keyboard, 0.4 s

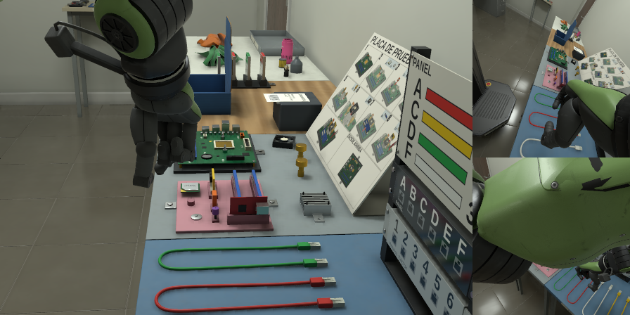R -90 269 555, -8 99 -14, 18 15 97, 17, tips 17 24 107, 17 69 107, 6 43 74, -10 40 66. Base. Camera 1273, 1 39 92, 100 -2 0

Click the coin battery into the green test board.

> a10 r5 w2 i6 q15 l2
